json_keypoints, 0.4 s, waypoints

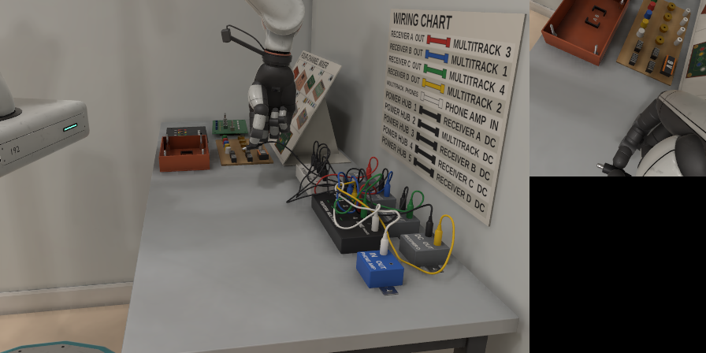R 513 300 109, -2 -55 -83, -21 82 -54, 0, tips 25 53 155, 26 79 157, 9 64 89, -14 61 80, -31 59 73. Base. Camera 754 -726 422, -20 92 -34, 98 21 0
{"arm": {"points": [515.3, 366.7, 208.8, 515.1, 292.2, 114.3, 510.8, 308.5, 103.6], "thumb": [24.5, 53.1, 154.8], "index": [25.9, 78.9, 157.0], "middle": [9.2, 64.1, 89.3], "ring": [-14.3, 61.3, 79.7], "little": [-31.4, 59.5, 72.7]}, "base": [0.0, 0.0, 0.000]}

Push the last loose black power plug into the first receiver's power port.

{"arm": {"points": [536.8, 412.3, 221.2, 559.5, 317.4, 150.8, 562.8, 330.9, 136.4], "thumb": [25.5, 64.5, 148.8], "index": [27.9, 68.3, 151.3], "middle": [9.2, 64.0, 88.8], "ring": [-15.0, 61.9, 79.1], "little": [-30.4, 58.9, 73.1]}, "base": [0.0, -0.2, 0.000]}
